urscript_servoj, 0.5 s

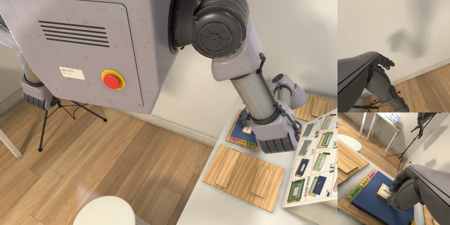R joints -2 30 82 72 -81 -90, 349 -359 787, -3 7 -100, 17 98 7, 16, tips 16 33 123, 22 60 123, 5 68 126, -12 43 56, -28 40 51. L joints 0 21 100 19 -62 4, 487 386 893, 0 0 -100, -100 0 0, 96, tips 15 12 123, 26 -105 124, 5 -106 125, -16 -106 122, -40 -102 103. Torso joints 644. Base. Camera -405 -270 1619, 65 23 -73, 29 -96 -5
servoj([-0.0311, 0.5243, 1.4291, 1.2539, -1.4204, -1.5743]) # right
rq_move(212) # right
set_thumb([0.016, 0.033, 0.123]) # right
set_index([0.022, 0.060, 0.123]) # right
set_middle([0.005, 0.068, 0.126]) # right
set_ring([-0.012, 0.043, 0.056]) # right
set_little([-0.028, 0.040, 0.051]) # right
servoj([-0.0036, 0.3678, 1.7409, 0.3311, -1.0793, 0.0697]) # left
rq_move(0) # left
set_thumb([0.015, 0.012, 0.123]) # left
set_index([0.026, -0.105, 0.124]) # left
set_middle([0.005, -0.106, 0.125]) # left
set_ring([-0.016, -0.106, 0.122]) # left
set_little([-0.040, -0.102, 0.103]) # left
set_torso([0.644])
set_base([0.000, 0.000, 0.0000])

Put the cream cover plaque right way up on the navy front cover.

servoj([-0.0298, 0.5243, 1.4264, 1.2546, -1.4209, -1.5751]) # right
rq_move(157) # right
set_thumb([0.015, 0.019, 0.125]) # right
set_index([0.023, 0.075, 0.126]) # right
set_middle([0.005, 0.075, 0.126]) # right
set_ring([-0.012, 0.040, 0.064]) # right
set_little([-0.028, 0.039, 0.057]) # right
set_base([0.000, 0.000, 0.0001])
